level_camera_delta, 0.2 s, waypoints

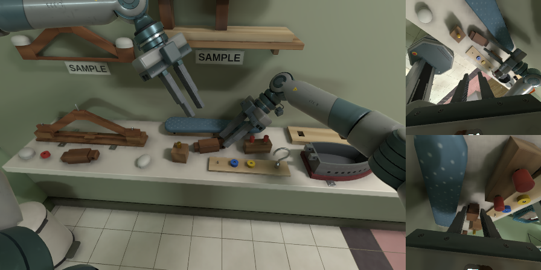R 82 463 516, -66 74 -11, 18 1 -98, 41. L -23 269 419, 48 86 -16, 63 -21 75, 28. Base. Camera 1323, 0 65 76, 100 0 0

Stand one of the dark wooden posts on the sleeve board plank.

R495519500500500500500 L500500500 B500500500
